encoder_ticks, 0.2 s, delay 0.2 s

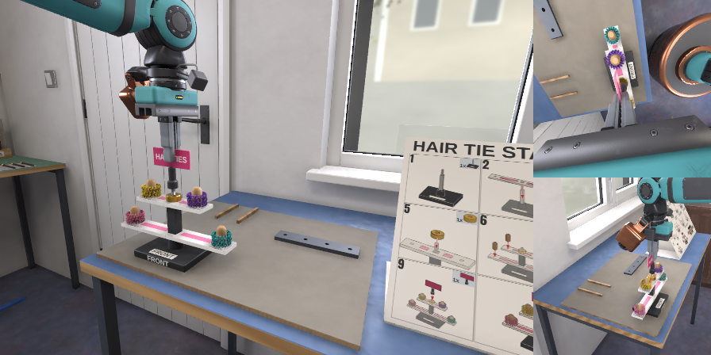R joints 20 -8 106 0 81 -107, 544 -176 974, 0 0 -100, -100 6 0, 2. Camera 124 -531 1059, 91 35 -23, 36 -93 3
2277,1958,3257,2050,2974,835,2

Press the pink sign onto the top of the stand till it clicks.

2276,1960,3273,2050,2957,836,0
